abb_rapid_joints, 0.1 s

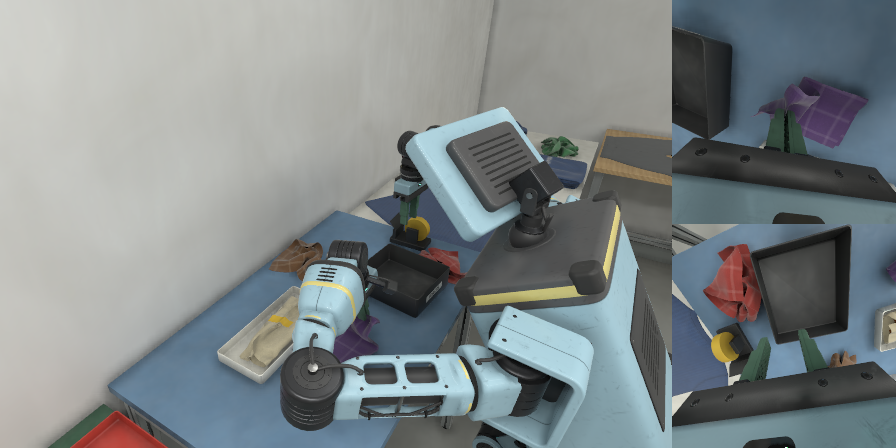R joints 139 43 -83 106 109 -104 -109, 466 -198 203, 0 1 -100, 9 100 1, 40. L joints 124 45 -84 119 103 -80 -109, 430 117 97, -2 -30 -95, 7 95 -31, 3. Torso joints 363. Base. Camera 37 838 821, 47 -72 -50, -84 -54 -1
T_ROB_R: MoveAbsJ [138.7,43.2,-82.6,105.6,109.3,-104.5,-108.7], vmax, fine, tool0;
T_ROB_R: g_MoveTo 40.1;
T_ROB_L: MoveAbsJ [124.5,45.1,-83.7,119.4,103.2,-79.9,-109.4], vmax, fine, tool0;
T_ROB_L: g_MoveTo 3.0;
Set_torso [362.7];
Set_base [0.0,0.0,0.0];

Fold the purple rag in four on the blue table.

T_ROB_L: MoveAbsJ [124.4,45.1,-83.7,119.4,103.1,-79.8,-109.4], vmax, fine, tool0;
T_ROB_L: g_MoveTo 4.2;
Set_base [0.1,0.2,0.0];
